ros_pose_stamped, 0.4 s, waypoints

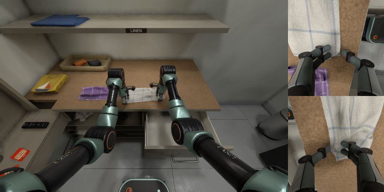R 643 -107 819, 8 9 -99, 100 -1 8, 26, tips 0 -23 146, 12 20 147, -12 20 147. L 616 124 819, 8 -9 -99, -100 -1 -8, 26, tips 0 23 145, 12 -21 146, -12 -20 146. Base. Head 0 48. Camera 130 0 1402, 67 0 -74, 0 -100 0
right_pose: {position: {x: 0.6431, y: -0.1074, z: 0.8193}, orientation: {x: -0.707, y: -0.704, z: -0.061, w: 0.002}}
right_gripper: {position: 0.0261}
right_thumb: {thumb_x: 0.0000, thumb_y: -0.0230, thumb_z: 0.1457}
right_index: {index_x: 0.0115, index_y: 0.0203, index_z: 0.1468}
right_middle: {middle_x: -0.0115, middle_y: 0.0202, middle_z: 0.1466}
left_pose: {position: {x: 0.6159, y: 0.1239, z: 0.8186}, orientation: {x: 0.706, y: -0.705, z: 0.061, w: 0.001}}
left_gripper: {position: 0.0262}
left_thumb: {thumb_x: 0.0000, thumb_y: 0.0229, thumb_z: 0.1450}
left_index: {index_x: 0.0115, index_y: -0.0210, index_z: 0.1462}
left_middle: {middle_x: -0.0115, middle_y: -0.0198, middle_z: 0.1462}
base: {forward: 0.0000, left: 0.0000, turn_left: 0.000}
head: {pan: -0.001, tilt: 0.836}

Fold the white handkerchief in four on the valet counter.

right_pose: {position: {x: 0.6386, y: -0.1073, z: 0.8151}, orientation: {x: -0.708, y: -0.704, z: -0.060, w: 0.003}}
right_gripper: {position: 0.0104}
right_thumb: {thumb_x: 0.0000, thumb_y: -0.0147, thumb_z: 0.1458}
right_index: {index_x: 0.0115, index_y: 0.0114, index_z: 0.1469}
right_middle: {middle_x: -0.0115, middle_y: 0.0123, middle_z: 0.1467}
left_pose: {position: {x: 0.6115, y: 0.1239, z: 0.8141}, orientation: {x: 0.706, y: -0.705, z: 0.059, w: 0.003}}
left_gripper: {position: 0.0152}
left_thumb: {thumb_x: 0.0000, thumb_y: 0.0178, thumb_z: 0.1449}
left_index: {index_x: 0.0115, index_y: -0.0146, index_z: 0.1462}
left_middle: {middle_x: -0.0115, middle_y: -0.0135, middle_z: 0.1463}
base: {forward: 0.0001, left: -0.0001, turn_left: 0.000}
